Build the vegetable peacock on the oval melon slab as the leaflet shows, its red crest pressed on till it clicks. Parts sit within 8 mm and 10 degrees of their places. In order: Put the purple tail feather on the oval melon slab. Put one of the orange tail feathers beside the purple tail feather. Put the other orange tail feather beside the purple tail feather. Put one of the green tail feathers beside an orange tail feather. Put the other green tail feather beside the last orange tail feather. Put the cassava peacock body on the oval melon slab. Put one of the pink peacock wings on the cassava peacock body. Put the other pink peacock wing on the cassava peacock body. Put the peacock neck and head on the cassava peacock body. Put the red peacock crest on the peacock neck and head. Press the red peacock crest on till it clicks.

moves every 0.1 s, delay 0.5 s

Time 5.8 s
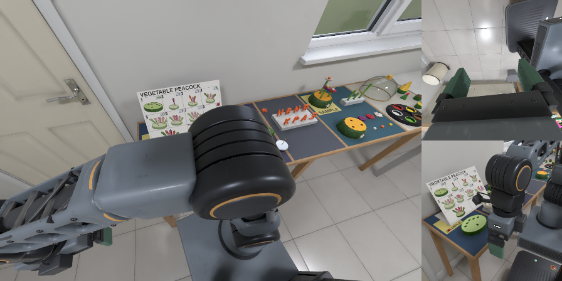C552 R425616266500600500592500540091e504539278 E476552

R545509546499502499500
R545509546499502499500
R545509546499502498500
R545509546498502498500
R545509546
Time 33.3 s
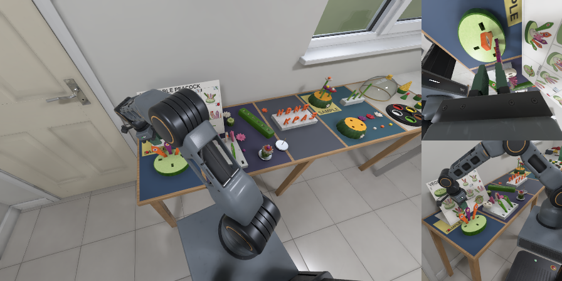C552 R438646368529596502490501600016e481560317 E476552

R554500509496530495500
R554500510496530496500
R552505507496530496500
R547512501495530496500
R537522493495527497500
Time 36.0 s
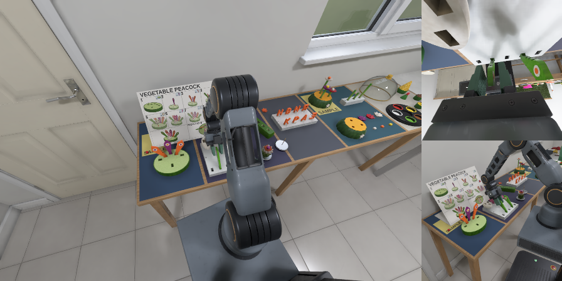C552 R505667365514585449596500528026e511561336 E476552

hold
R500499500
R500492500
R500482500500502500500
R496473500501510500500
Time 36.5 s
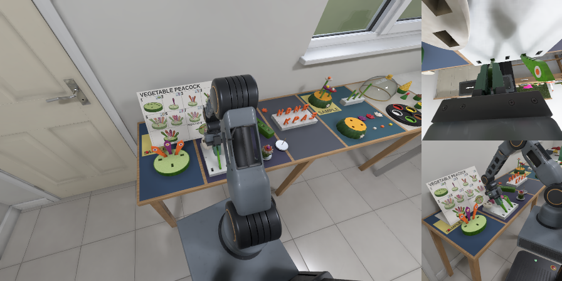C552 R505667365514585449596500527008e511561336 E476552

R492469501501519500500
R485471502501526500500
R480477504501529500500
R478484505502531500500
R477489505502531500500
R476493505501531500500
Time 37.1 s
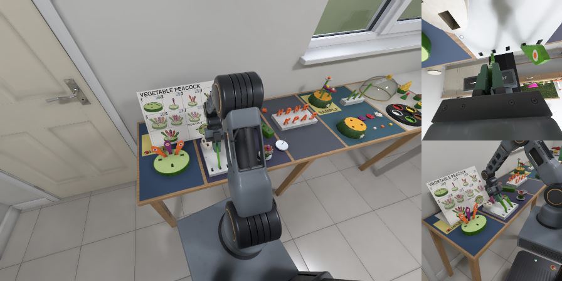C552 R504659365509585448598500517007e512558333 E476552

R474495507501531500500
R472497508502531500500
R470499508502531499500
R471502507501531499500
R473507508501531499500
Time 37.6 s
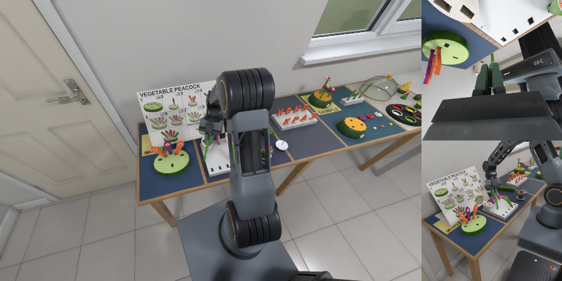C552 R493649368482587454593500463007e515552327 E476552

R478515507501530499500
R483522506501527499500
R491523504500518499500
R497519501500508500500
R500511500
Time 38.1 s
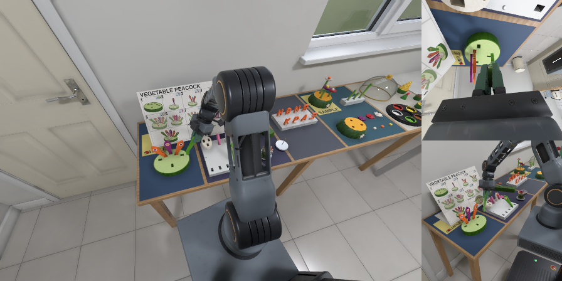C552 R478649372461588473556500417007e513550323 E476552

hold
hold
R500500500
hold
hold
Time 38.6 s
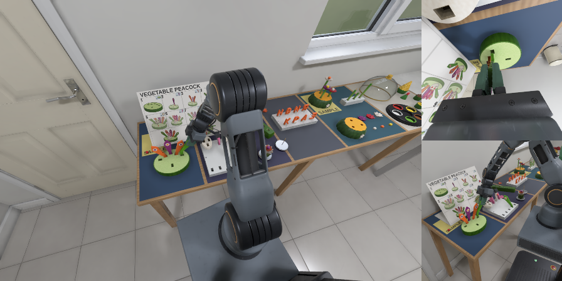C552 R471659374456589488525500403007e510552325 E476552

hold
R500501500
R500502500
R500504500
R500505500
R500506500
R501506500
R501505500
R500505500
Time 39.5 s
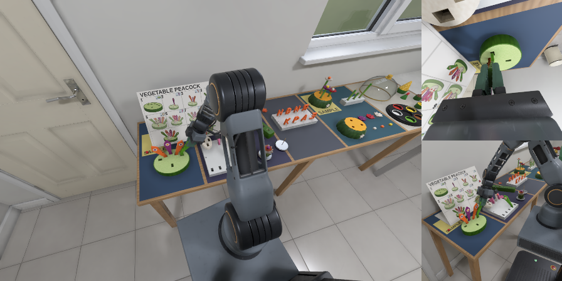C552 R471660374456589488526500403007e510552325 E476552

R500506500
R500506500
R500505500
hold
hold
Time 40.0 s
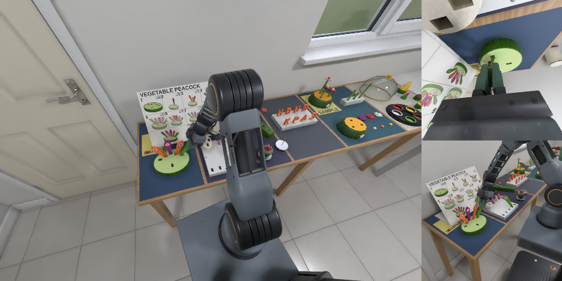C552 R472663374456589488526500403007e509554327 E476552

R500501499500500500510
hold
hold
hold
hold
hold
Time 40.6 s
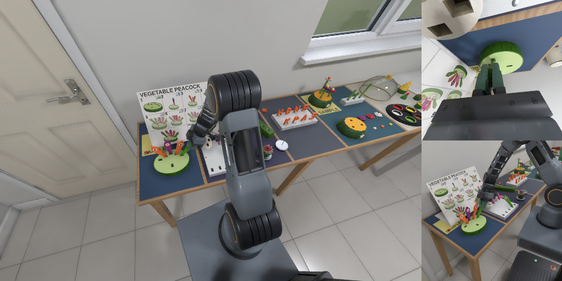C552 R472665374456589488526500403007e509555329 E476552

R500498501
R502490501
R505481501500498500500
R509474501500492501500
R513472501500484501500
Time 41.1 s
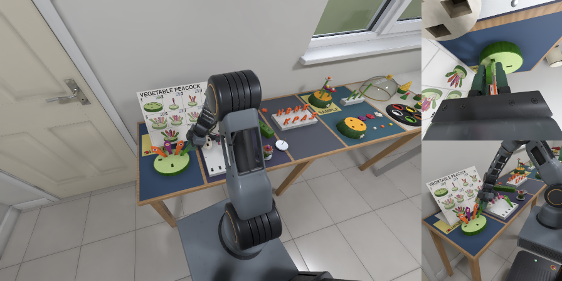C552 R472666373456589488526500403017e509555329 E476552

R521479502499476501500
R529488503499471501509
R535496504499468501500
R537499504499467501500
R537500504498468501500
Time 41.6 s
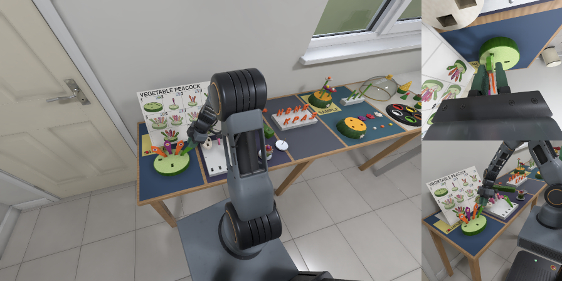C552 R474658374456589486531500405017e511552325 E476552

R536501504498468500500
R537501504498467500500
R537500505498468500500
R538500505499468500500
R539502505499468500500
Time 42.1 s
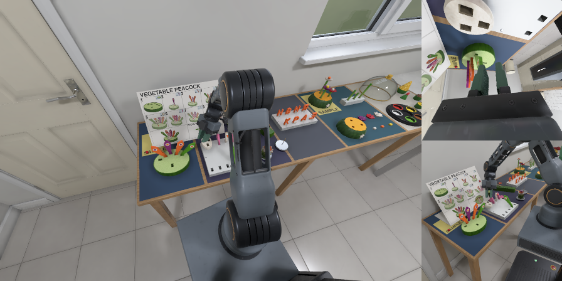C552 R489652375468587464575501434017e516554329 E476552

R537507502498469500500
R531513498498473499500
R519516494500483499500
R507515492500492500500
R502509494
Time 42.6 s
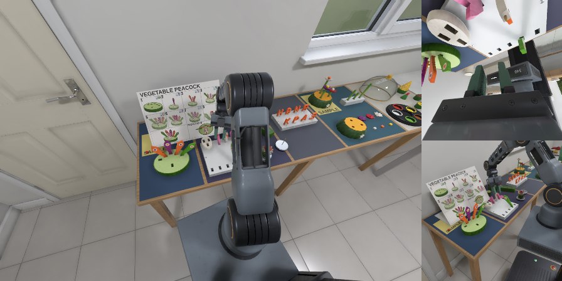C552 R510652378494586449599500488026e519559335 E476552

hold
hold
hold
hold
hold
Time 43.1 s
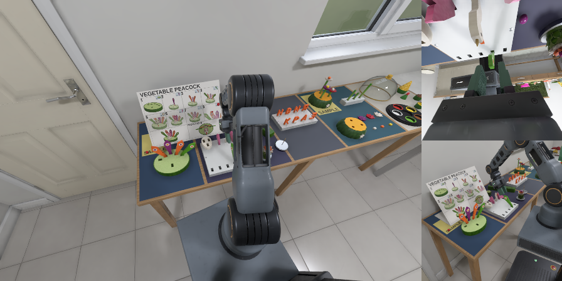C552 R523657377514585449596500526026e520561337 E476552

hold
R501505497
R501511494
R502515491
R502516490
R503514491
R502512493500500500481
hold
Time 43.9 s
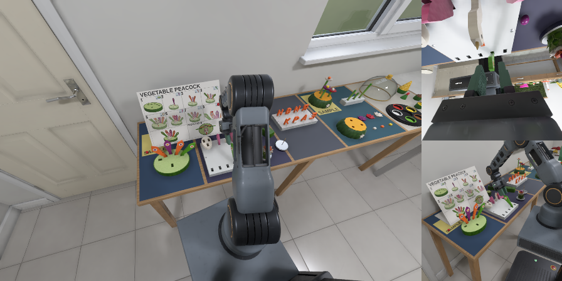C552 R523659375514585449596501527026e520561338 E476552

R500502499
hold
hold
hold
R500498500
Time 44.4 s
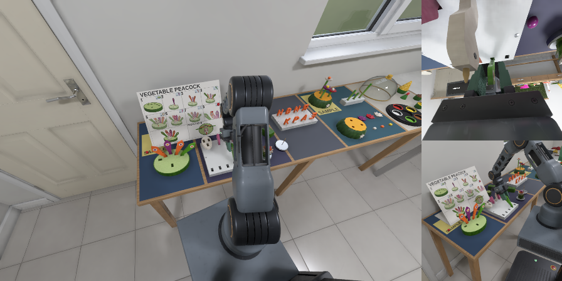C552 R524666371514585448596501527026e520563339 E476552

R500491500
R500482500
R496471500501496500500
R490463499501491500500
R474461497501484500500
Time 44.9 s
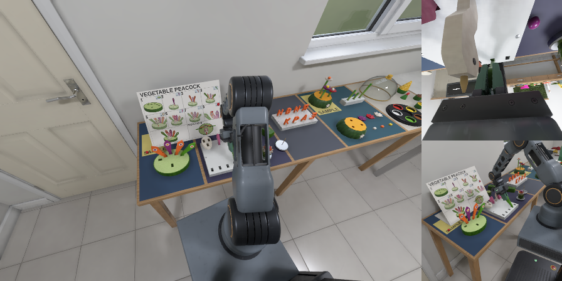C552 R524668371514585449596501527007e520563339 E476552

R457466495501478500500
R445476494501474500500
R440487494500472501500
R437495494500473501500
R436499493501474501500
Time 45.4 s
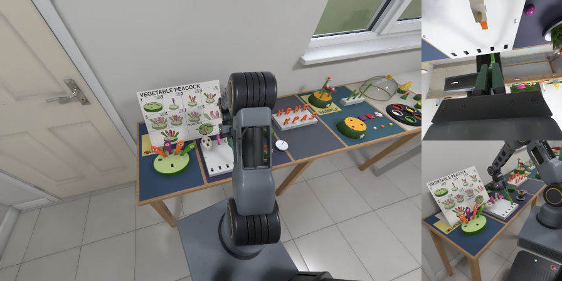C552 R523658371516585450595500531007e519556332 E476552

R436501493501474502500
R436501494500474502500
R436501495500475502500
R436501494501475502500
R435502494501475502500
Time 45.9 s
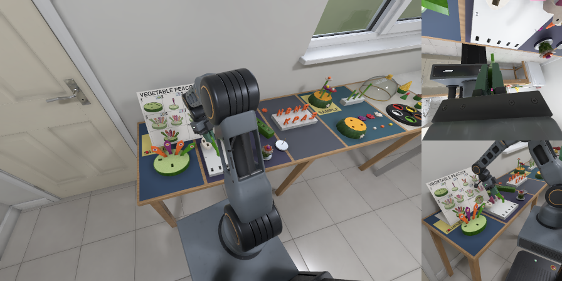C552 R494644367537586465569500573007e504552323 E476552

R435503494500475502500
R436508495500474502500
R439513495500474502500
R450523496500479501500
R465530498500486501500
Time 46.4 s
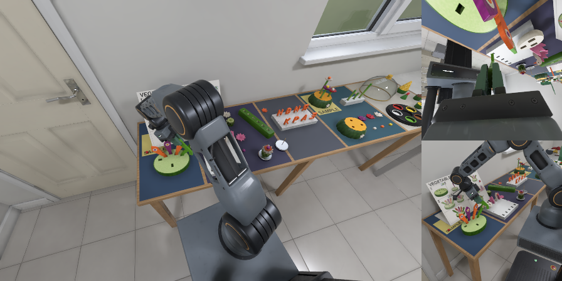C552 R459644364547588487526500596007e487557318 E476552

R482529500500493501500
R494522501
R500512501
R501504501500500501500
hold
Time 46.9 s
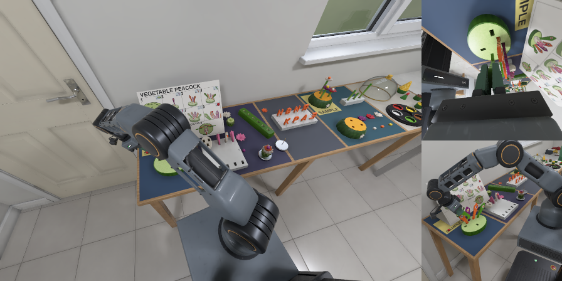C552 R427650361546589508481501598007e469570315 E476552

hold
hold
hold
hold
R500501500
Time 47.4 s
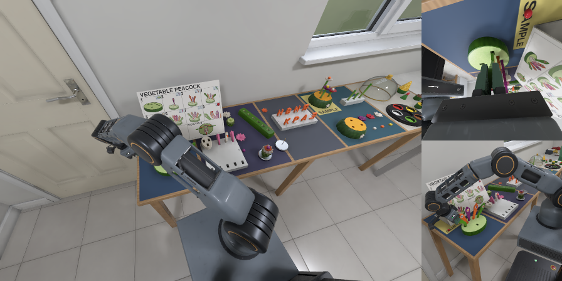C552 R422659360544589511474500597007e465577316 E476552

R500502500
R500504501501500499500
R500505501
R500506500
R500506499
R500506500
R500505500
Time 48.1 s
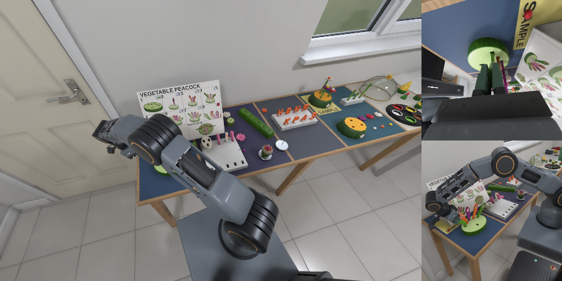C552 R422660360544589511474500597007e465577316 E476552

R500505500
R500505500
R500505500
R500503500
hold
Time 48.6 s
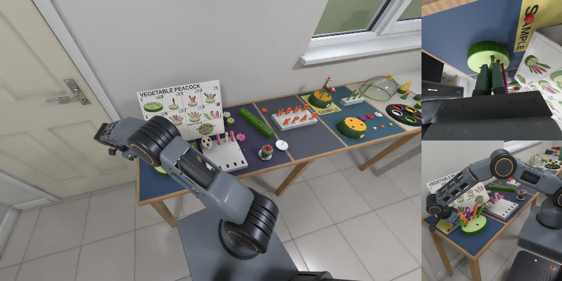C552 R422663361545589512474500597007e464579316 E476552

hold
R500500500500500500510
hold
hold
hold
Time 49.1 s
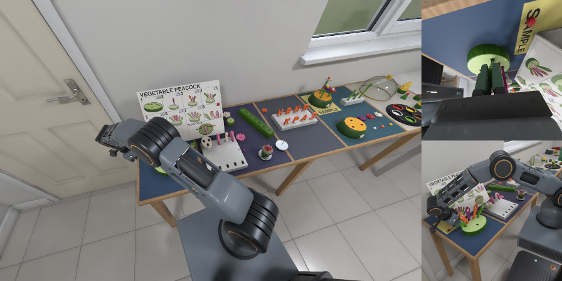C552 R422665361545589512474500597007e463580317 E476552

R500498500
R498492500
R497484499
R497476499499502501500
R501470500499506503500
R514466503499514506500
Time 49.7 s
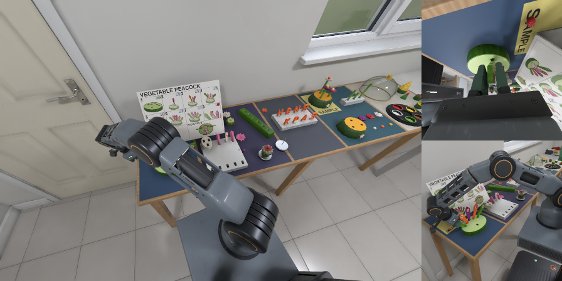C552 R422665361545589512474500597017e463580317 E476552

R529466507499521508540
R543477512500525509540
R551490515500526510540
R555498516501527511540
R555500517502528511540
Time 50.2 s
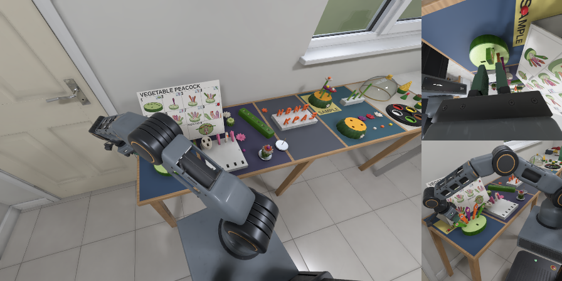C552 R422654360542590509481500598017e466576316 E476552

R554500517504528510540
R553500518505527509536
R554500518506527509500
R554501518506527508500
R554503518507527507500
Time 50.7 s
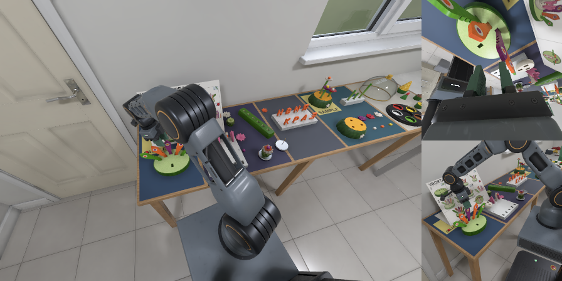C552 R444646367527596494523500597029e485558318 E476552

R550508519508527507500
R541522518509527506500
R529535516509525504500
R515541512508520502500
R504539508506513501500
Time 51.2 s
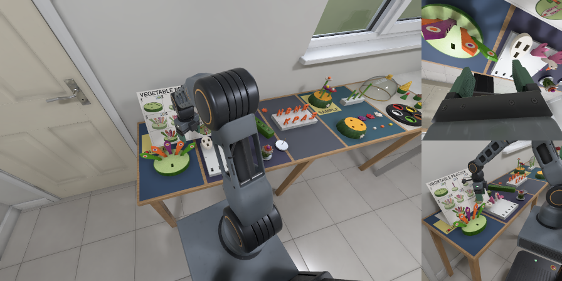C552 R476646377503600496573501569074e504549317 E476552

R498531505503506501500
R497520503501502500500
R499509502
R500503500500500500500
R500500500
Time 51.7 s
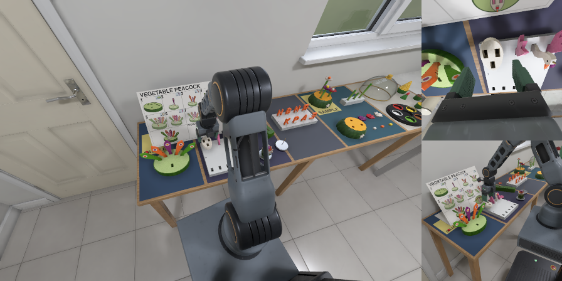C552 R492661385496599511595500531074e511550322 E476552

hold
hold
hold
hold
R500508501
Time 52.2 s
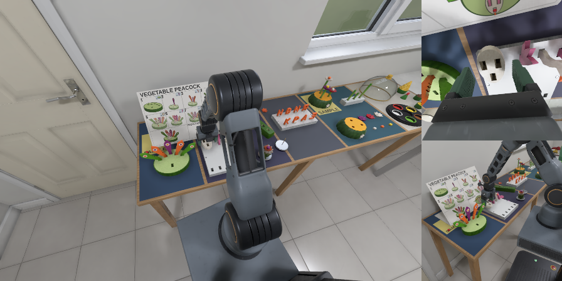C552 R492669387496599513596500527074e509554328 E476552

R499516502
R499520503
R499517503500500500478
R500510501
hold
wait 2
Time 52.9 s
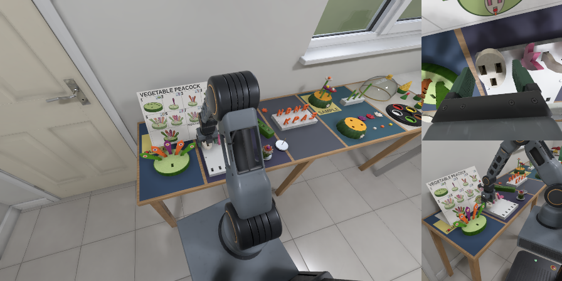C552 R492673387496599513596500527074e509556330 E476552

hold
hold
hold
R500499500
R500492500
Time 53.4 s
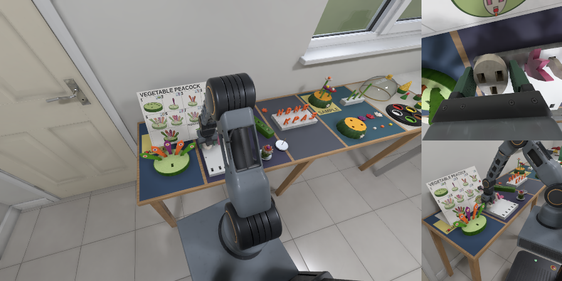C552 R492677388496599513596500527060e508559333 E476552

R500483500
R500473499
R498464498
R491454494
R484450488
R473455480
R463465473
